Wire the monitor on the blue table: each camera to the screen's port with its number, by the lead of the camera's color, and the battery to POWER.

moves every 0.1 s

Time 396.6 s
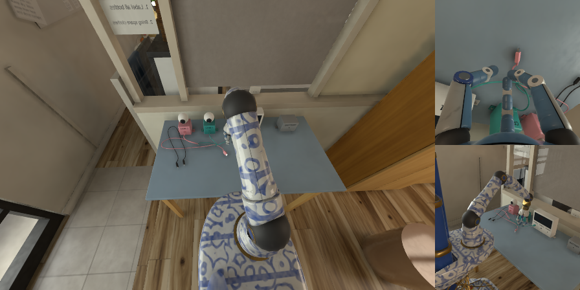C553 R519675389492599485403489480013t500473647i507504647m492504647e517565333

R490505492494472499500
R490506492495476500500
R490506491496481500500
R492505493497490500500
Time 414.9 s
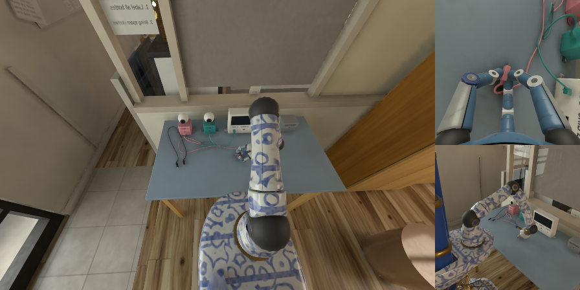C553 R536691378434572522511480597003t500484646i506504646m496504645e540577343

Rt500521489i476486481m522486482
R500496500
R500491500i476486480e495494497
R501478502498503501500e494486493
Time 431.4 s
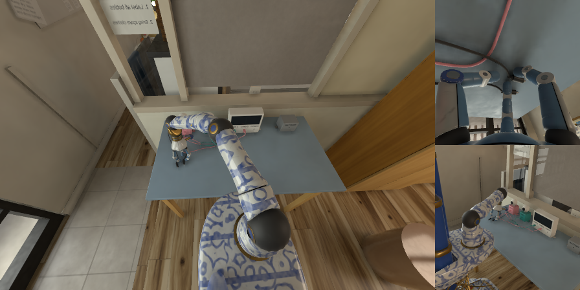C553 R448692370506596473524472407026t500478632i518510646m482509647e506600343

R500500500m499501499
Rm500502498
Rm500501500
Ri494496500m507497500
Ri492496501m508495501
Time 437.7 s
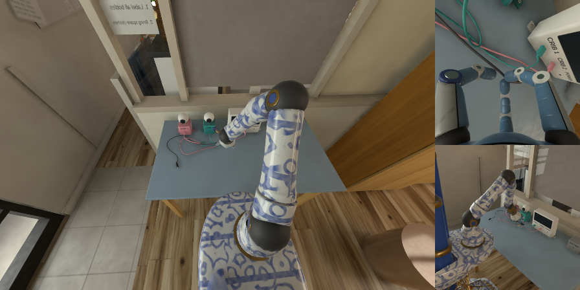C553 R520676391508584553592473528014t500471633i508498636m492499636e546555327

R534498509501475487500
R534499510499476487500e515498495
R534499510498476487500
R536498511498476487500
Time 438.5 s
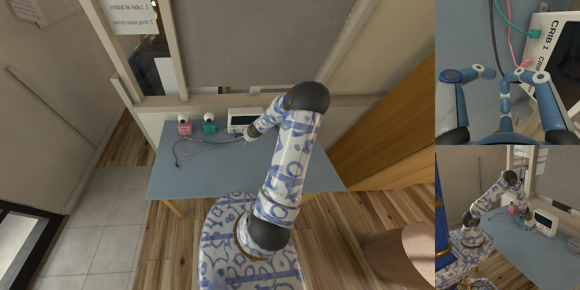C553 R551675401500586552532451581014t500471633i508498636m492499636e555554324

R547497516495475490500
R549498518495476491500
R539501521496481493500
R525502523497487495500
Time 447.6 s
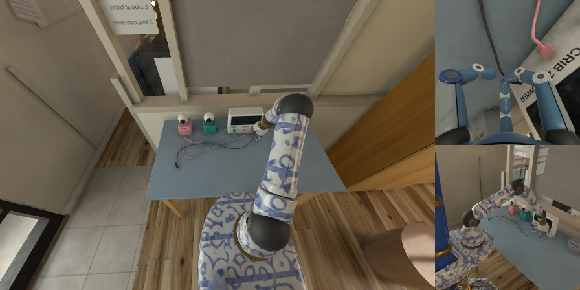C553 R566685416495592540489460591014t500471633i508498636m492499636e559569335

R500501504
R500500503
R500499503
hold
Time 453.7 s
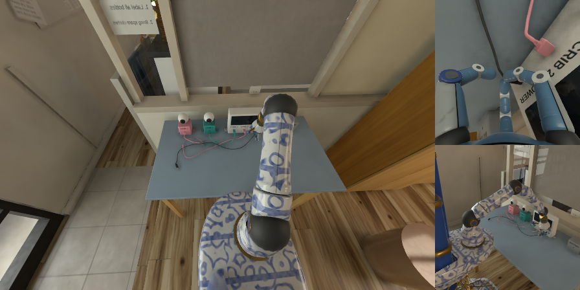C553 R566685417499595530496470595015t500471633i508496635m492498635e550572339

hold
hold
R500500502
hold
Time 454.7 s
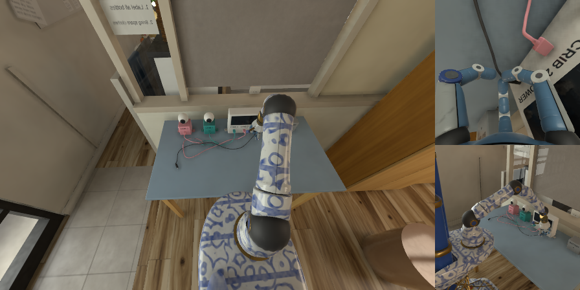C553 R566685418499595530496470595017t500471633i508493633m492495634e550573340

R499499509
R499499510
R499499511
R499499512
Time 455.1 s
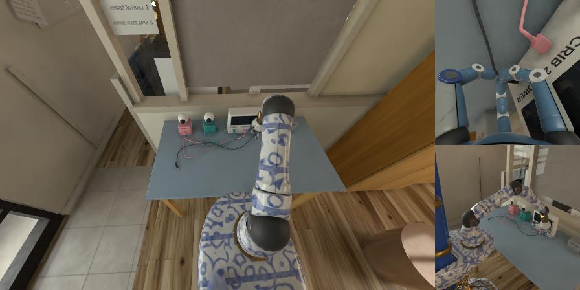C553 R566684420499596530496470595021t500470633i507488631m492490632e550574341

R498500513
Ri489510498
R499500500500500500500
hold
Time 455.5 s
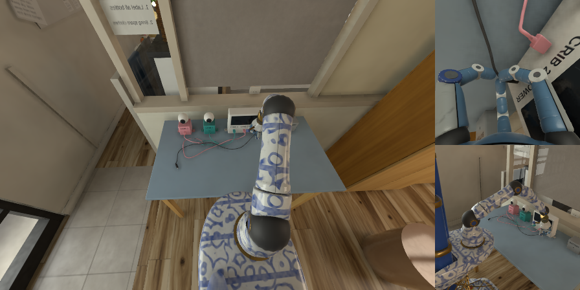C553 R566684419499596529496471595020t500470633i507490632m492492633e550574340

hold
hold
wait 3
R499500505501500500500
hold
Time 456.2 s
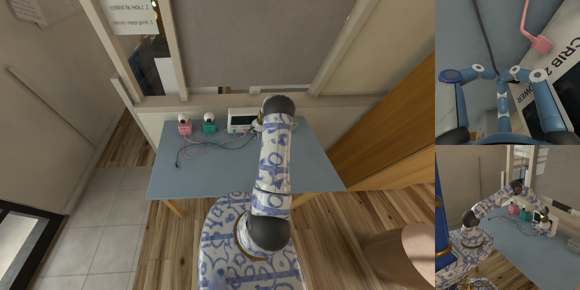C553 R566685419499596529496471596019t500471633i508490632m492492633e550574340

hold
hold
R499499502501501500500
R499499499
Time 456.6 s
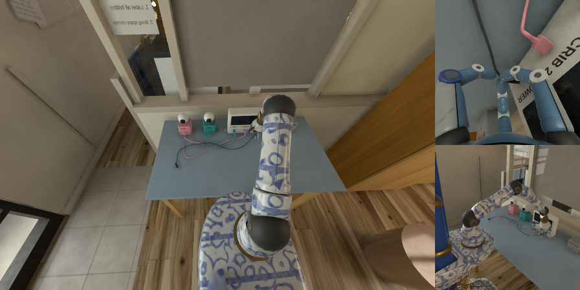C553 R566685419499595530497470595018t500471633i508491633m492493634e550573340

R499499498
R500499497
R500499497
hold
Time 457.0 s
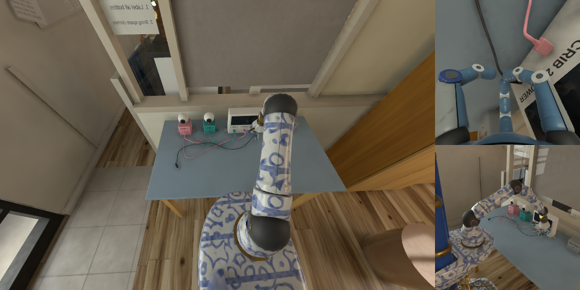C553 R566684417499595530497470595015t500471633i508496635m493498635e550572339

hold
hold
hold
Ri488502494
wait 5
R500501499502500500500
R501502499503499500500
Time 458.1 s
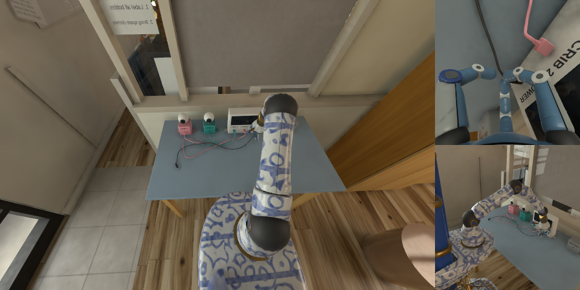C553 R566685417499595531497469595014t500471633i508496635m492498636e550571339

R501503499503499500500
R500503499
R501501500
R501500503
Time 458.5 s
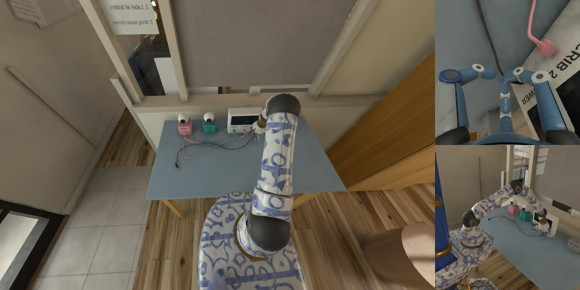C553 R567686417499594534496466594014t500471633i508497635m492499636e552571338

R500500503
R499500503
hold
hold
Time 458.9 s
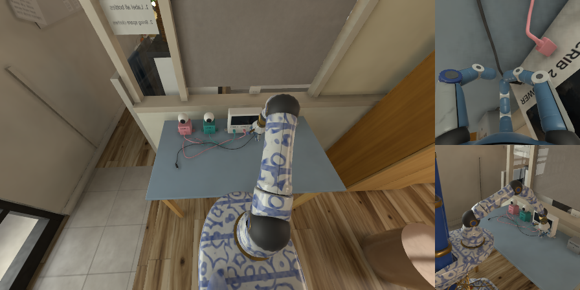C553 R567686418499594534496466594015t500471633i507496635m492498636e552572339

hold
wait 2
R500499502
R499499505
R499500507
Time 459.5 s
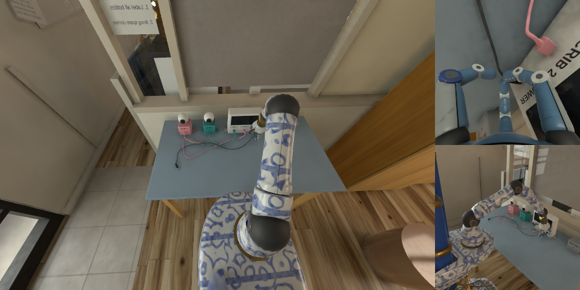C553 R567686418499594533496466594015t500471633i507495635m492497635e552572339

R499500508
R499499508m512502494
R499499509
R499499511
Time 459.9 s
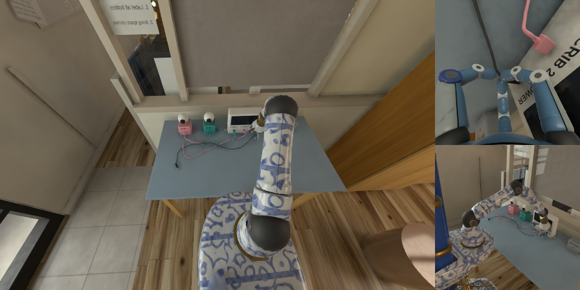C553 R567686420499594533496467594018t500471633i507491633m492493633e551574340

R498499512
R498499511
Ri489509497
hold
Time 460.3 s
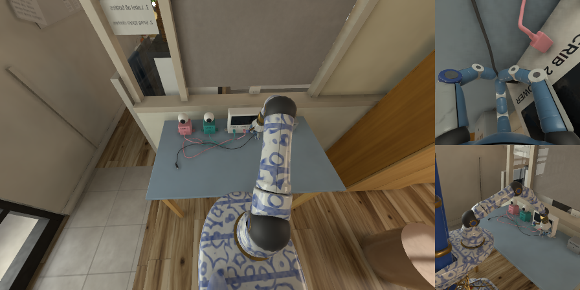C553 R567686421499594533496467594022t500470633i507488631m492490632e551575341

hold
R498500508
hold
R498501508
hold
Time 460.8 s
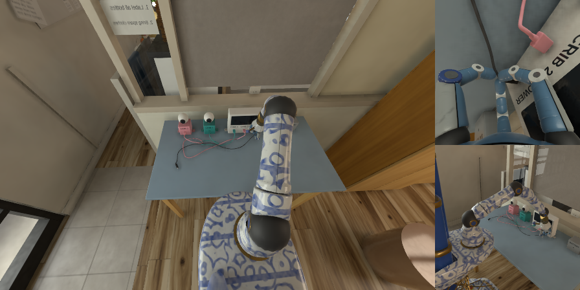C553 R567686421499594533496467594022t500470633i507488631m492490632e551575341

hold
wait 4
R498499509
hold
hold
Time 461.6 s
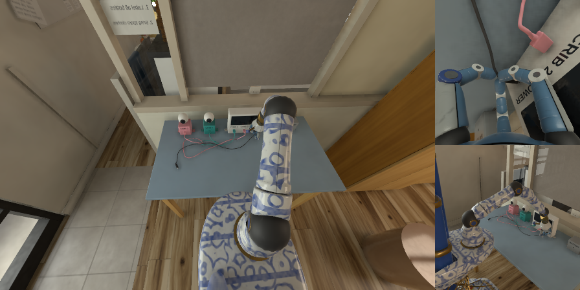C553 R567686421499594533496467594022t500470633i507488631m492490632e551575341

R497501508
R497502508
R498503508
R498504508
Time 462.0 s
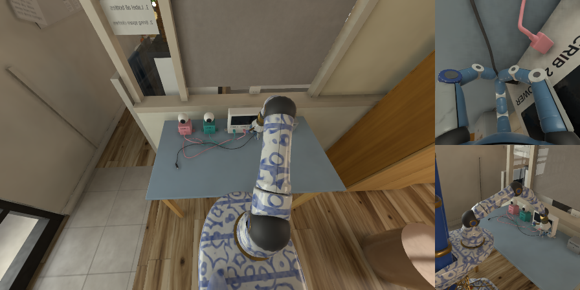C553 R567686421499594533496467594022t500470633i507488631m492490632e551575341

hold
hold
hold
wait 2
R500500508
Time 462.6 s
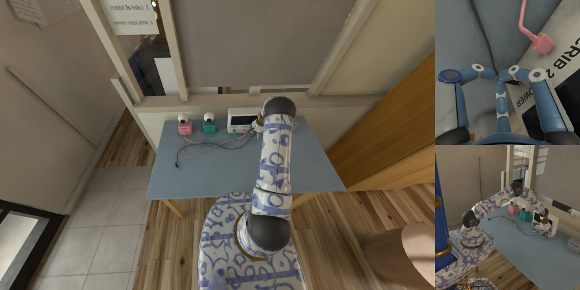C553 R567687422499594533496467594022t500470633i507488631m492490631e551575341

R500499508
R501499508
hold
hold
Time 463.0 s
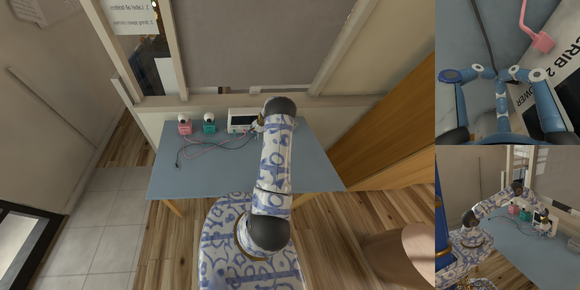C553 R567687422499594533496467594022t500470633i508488631m492490631e552575341

hold
R499499508
R498499507
R497499507
R497498508
hold
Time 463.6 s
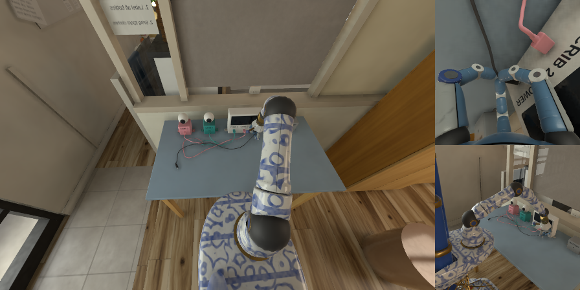C553 R567687421499594533496467594022t500470633i507488631m492490632e551575341

hold
R498499505
R498498503
R497498503
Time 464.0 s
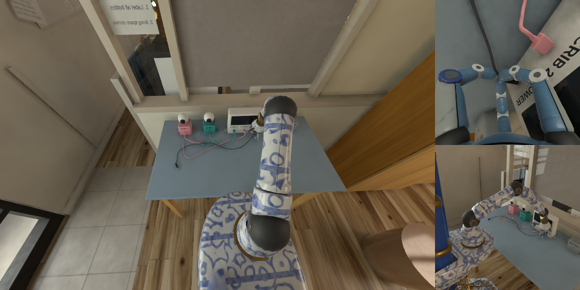C553 R567686421499594534496466594021t500471633i507489632m492491632e551574340

R497498503
R497497503
R497497504
hold
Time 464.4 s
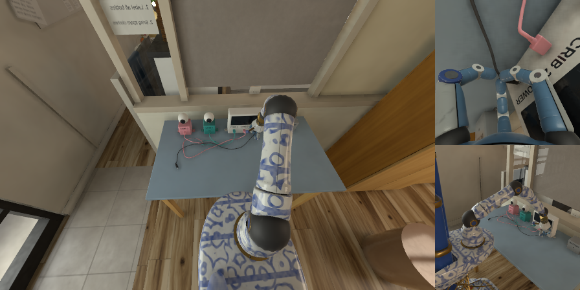C553 R566686420499594533496467594020t500471633i507490632m492491633e551574340

hold
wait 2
R500500501500500500500
hold
R499500502
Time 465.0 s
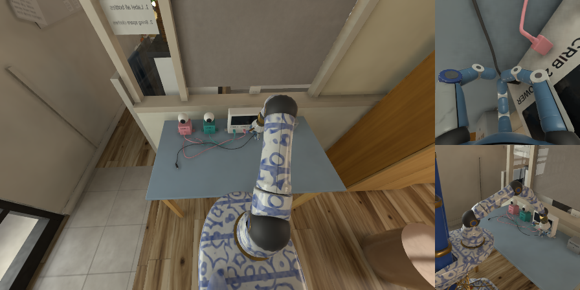C553 R566686420499594533496467594017t500471633i507492633m492494634e551573340

hold
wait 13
R498499503
R498498504
R498497505
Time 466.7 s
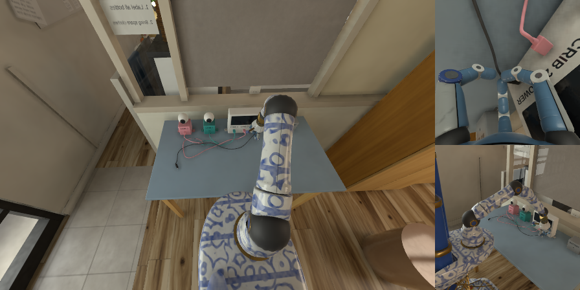C553 R566686420499594533496467594017t500471633i507492633m492494634e551573340

R497497507
R497498508
R497498509
R498499507
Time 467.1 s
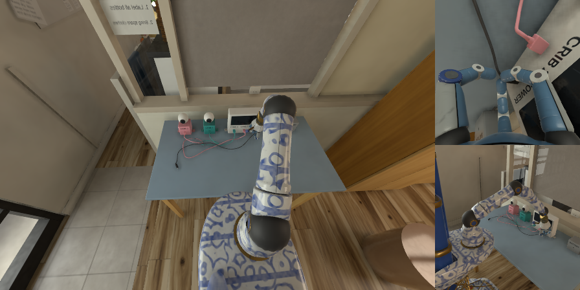C553 R566685421499594533496467594018t500471633i507491633m492492633e550574340

hold
hold
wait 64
R499499500i490505496m510504496
R500499496t500502500i497508498m504507498
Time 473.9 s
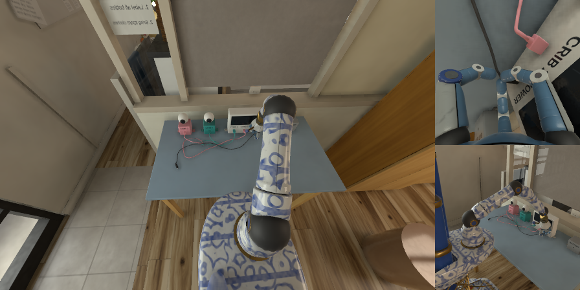C553 R566685421499594533496467594018t500471633i507492633m492493634e550573340

R500499496t500505500i507513499m494512499
R499499498t500506500i512514499m488514499
R499497498i513514499m488514499
R500495497i512512500m490513500
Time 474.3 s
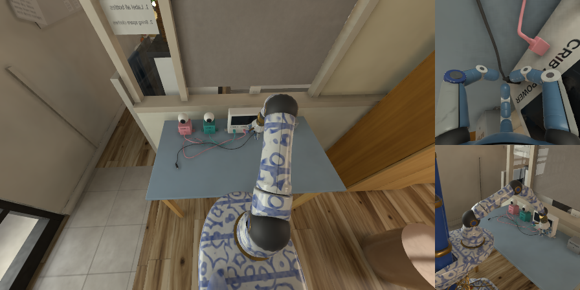C553 R566684419499594534496466594024t500476633i516506632m483506633e551572339

R500494496i504506500m496506500
R500491496i500502500m500502500
R498482489m502499500
R495473480500501501500
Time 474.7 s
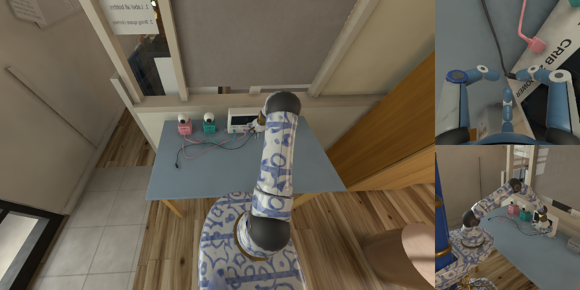C553 R565680416499594534496466594031t500477633i520512632m480512632e550567336

R484474469501507504500
R471482461502513508500
R460491465503518512500
R453497473503522516500
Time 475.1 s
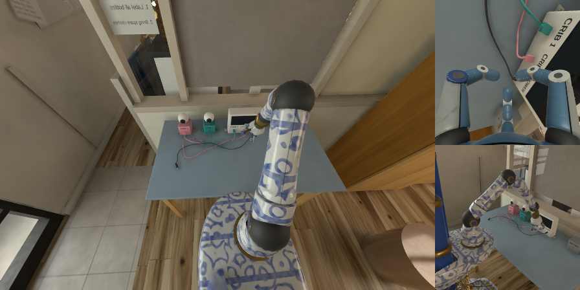C553 R554672402495592538516463592030t500477633i520512632m481511632e548553325

R451501479503524517500
R454501483502524517500
R457502485501523517500
R459502486500523517500
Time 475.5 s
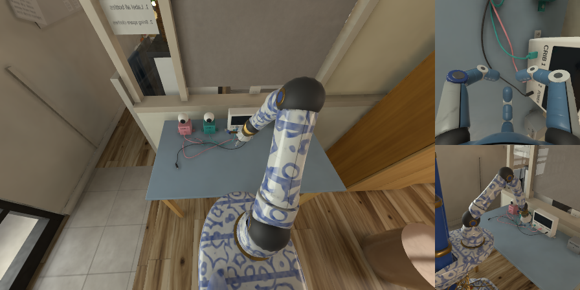C553 R534672394487589545556470577030t500477633i520512632m481511632e550550321

R460501486498523517500
R462500487497522516500
R463501488495522515500
R463502488494523514500
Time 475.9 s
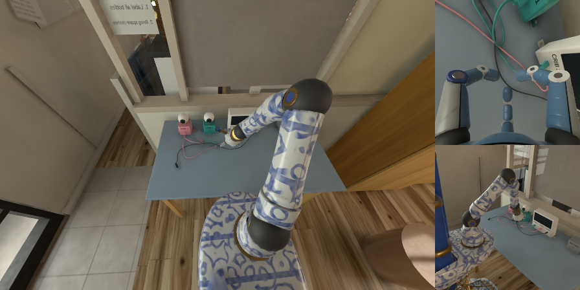C553 R516673388482587546585490552030t500477633i520512632m481511632e553551321

R463501488492523512500e488502505
R464501488491523511500e480500504
R463501488490524510500e472498503
R464500489489524508500e475501504
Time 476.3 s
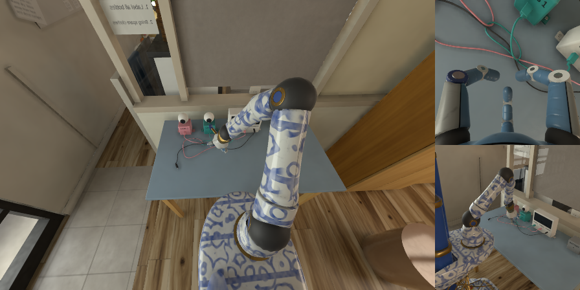C553 R500673383483590541598510519030t500477633i520512632m481511632e545551323

R464500489487524507500
R463501489486525505500
R462502488485526503500
R459501487484526501500
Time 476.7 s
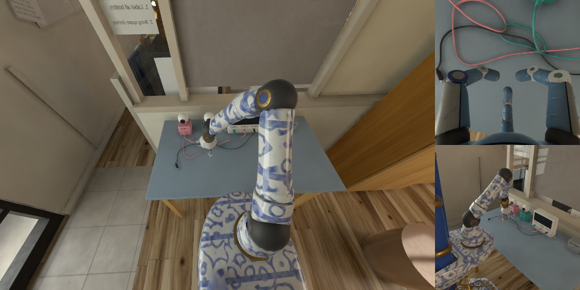C553 R484674377489596527596518478030t500477633i520512632m481511632e538555328

R458501488484526499500
R457501488484527498500
R455502486483528495500
R453502485483527493500
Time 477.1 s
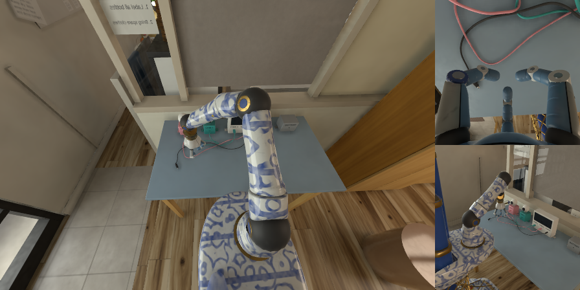C553 R466675371499600505579504439029t500477633i520512632m481511632e525566335

R449504485485526491500
R448508484486524490500
R454512484489519491500
R466513488494512494500e466539501
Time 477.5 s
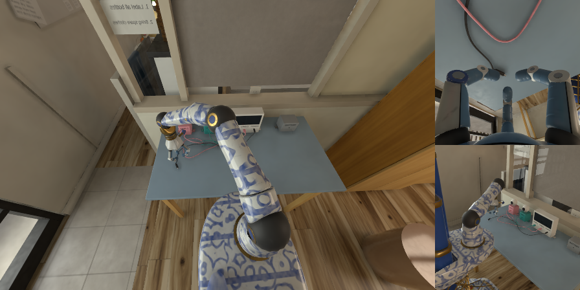C553 R445678363510598482552479417029t500477633i520512632m481511632e504584337

R479510493497506497500
R490506497
hold
hold
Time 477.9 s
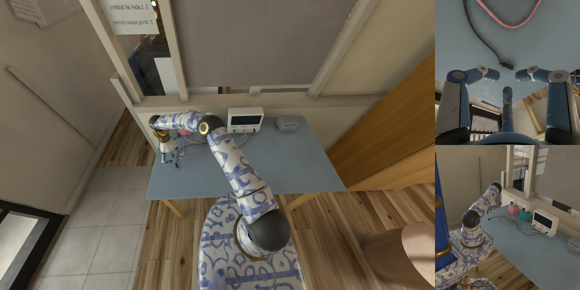C553 R439681361512597478547475415029t500477633i520512632m481511632e498591337

hold
R500500500
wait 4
R500500501
hold
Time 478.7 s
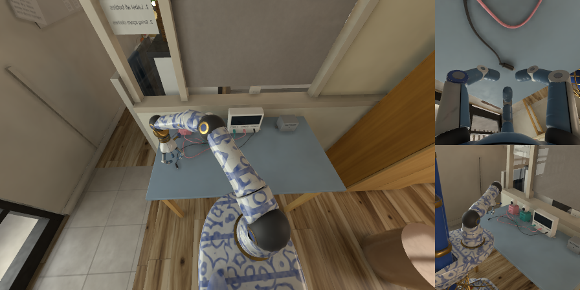C553 R439681361512597478547475415029t500477633i520512632m481511632e498591337

hold
R500499500
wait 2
Ri493496502m507496502
R500500500
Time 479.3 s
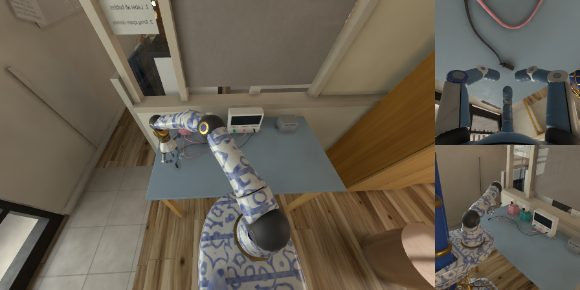C553 R439681361512597478547475415026t500477633i518510633m483510634e498591337

Ri493496502m507496502
Ri493495502m507496502
Ri495497503m504498503
Ri497498503m502499503
